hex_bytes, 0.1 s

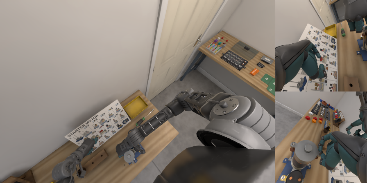R -87 828 -50, 3 100 -6, -88 0 -48, 0, tips 11 38 106, 25 54 109, 6 44 70, -10 41 62. L -287 794 -23, -1 100 0, -36 0 -93, 13, tips 17 -27 106, 18 -67 108, 6 -44 74, -10 -40 66. Base. Camera 1026, 0 90 43, 100 0 0

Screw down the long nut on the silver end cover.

800800800800800800FF78118007FA7F38097FF800800800800800800800800800800800800DC2800800800800800800800800800800800800800800800
